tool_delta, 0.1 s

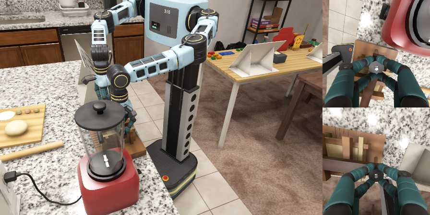R -229 570 893, 0 100 1, -58 -1 81, 5, tips 19 -11 130, 19 10 131, -19 11 131, -19 -10 131. L -125 570 687, 0 100 0, -76 0 -66, 5, tips 21 8 128, 19 -13 130, -19 -5 128, -19 7 128. Base. Camera 729, 3 56 83, 100 -5 0

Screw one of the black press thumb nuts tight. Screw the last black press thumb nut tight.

R500500500500500501495t500502500i500498499m500498499r500502499 L501501498500500501495t499500499i500511495m500502498r500496498 B500500500
